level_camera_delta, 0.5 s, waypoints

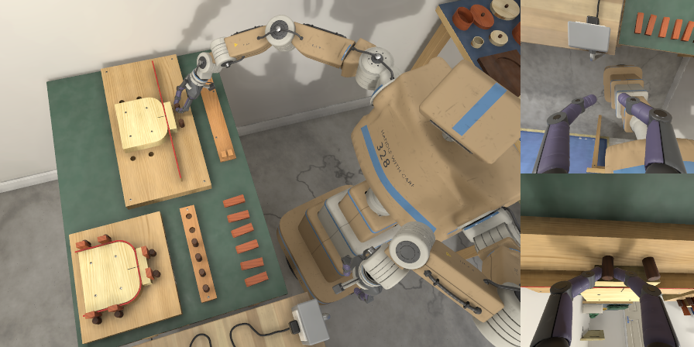R -228 1267 790, -54 82 -20, 31 -3 -95, 13, tips 0 -14 145, 0 15 146. L 290 994 128, 0 100 0, -45 0 89, 32, tips 0 24 146, 0 -24 147. Base. Camera 1327, 6 92 38, 100 -6 0

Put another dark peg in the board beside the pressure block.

R500501500500500500510t500494500i500505500 L500500500500500500501t500501500i500500501 B500500500
